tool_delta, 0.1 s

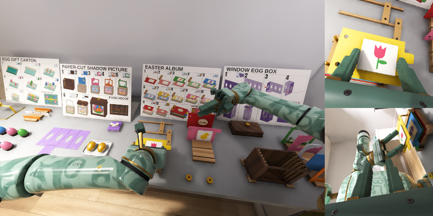R 152 308 361, -90 13 -42, 6 98 17, 24. L -37 408 263, 10 70 71, 99 -1 -13, 65. Base. Head -22 39. Camera 508, 0 63 78, 100 0 0

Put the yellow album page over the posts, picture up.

R500500500 L500493500500500500490 E500500
